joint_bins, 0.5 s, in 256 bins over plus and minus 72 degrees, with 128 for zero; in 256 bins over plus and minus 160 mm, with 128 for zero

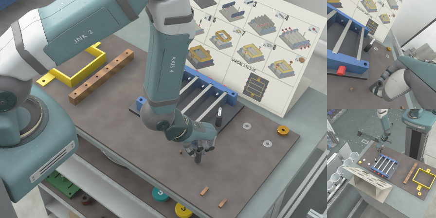R joints 32 56 132 -44 0, 413 -204 56, 0 0 -100, 85 -53 0, 3, tips 16 34 124, 16 60 125, 6 44 67. Torso joints 836. Base. Camera -243 -623 1079, 52 42 -74, 63 -78 0

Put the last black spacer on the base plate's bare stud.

105 105 136 143 128 0 128 128 128 128 128 128 128 129 126 128 128 128 128
